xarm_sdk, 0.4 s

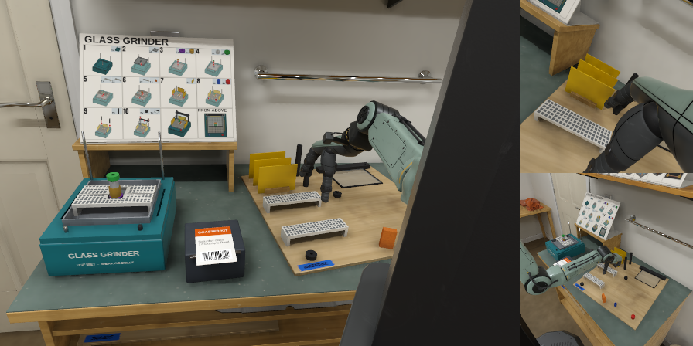R 508 326 91, -7 16 -98, 75 66 5, 113, tips 20 -11 148, 30 120 151, 8 122 150, -13 48 79. Base. Camera -291 122 509, 81 38 -44, 44 -90 5
arm.set_servo_cartesian([507.8, 325.9, 91.1, 176.8, -9.9, 131.8])
arm.set_gripper_position(831)
arm.move_thumb(19.6, -10.6, 148.2)
arm.move_index(30.5, 120.0, 150.8)
arm.move_middle(8.0, 122.3, 149.9)
arm.move_ring(-13.2, 48.1, 79.2)
base.move(0.0, 0.0, 0.0)

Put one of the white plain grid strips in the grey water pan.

arm.set_servo_cartesian([508.5, 327.4, 90.0, 177.2, -9.2, 132.0])
arm.set_gripper_position(604)
arm.move_thumb(19.8, 7.1, 148.8)
arm.move_index(30.6, 106.2, 150.2)
arm.move_middle(7.9, 103.8, 149.8)
arm.move_ring(-13.2, 48.5, 78.4)
